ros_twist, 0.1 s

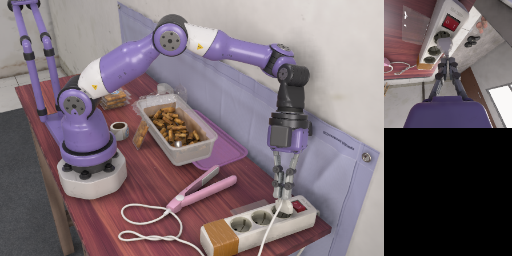R 240 -349 100, -31 -34 -89, 42 -89 20, 3. Camera -189 -721 565, 46 72 -52, 84 -54 0

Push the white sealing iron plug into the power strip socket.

twist: {linear: {x: -0.005, y: -0.008, z: -0.001}, angular: {x: 0.13, y: 0.03, z: 0.17}}
gripper: {position: 0.000}
